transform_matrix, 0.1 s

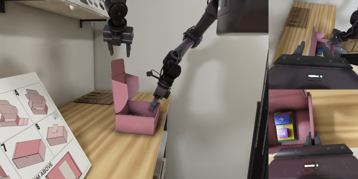R 388 -153 843, 42 -3 -90, -7 -100 0, 9. L 522 -42 1109, 7 -66 -75, -100 -2 -8, 60. Base. Camera 339 825 1137, 13 -97 -20, -99 -14 2
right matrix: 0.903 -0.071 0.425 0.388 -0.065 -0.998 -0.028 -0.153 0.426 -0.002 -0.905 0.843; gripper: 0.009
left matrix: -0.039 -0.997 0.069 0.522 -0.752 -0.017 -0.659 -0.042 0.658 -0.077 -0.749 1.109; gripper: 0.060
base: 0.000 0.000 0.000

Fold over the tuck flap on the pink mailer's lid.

right matrix: 0.903 -0.070 0.423 0.388 -0.064 -0.998 -0.030 -0.154 0.424 0.000 -0.905 0.842; gripper: 0.000
left matrix: -0.107 -0.994 0.029 0.530 -0.761 0.064 -0.645 -0.079 0.639 -0.091 -0.763 1.088
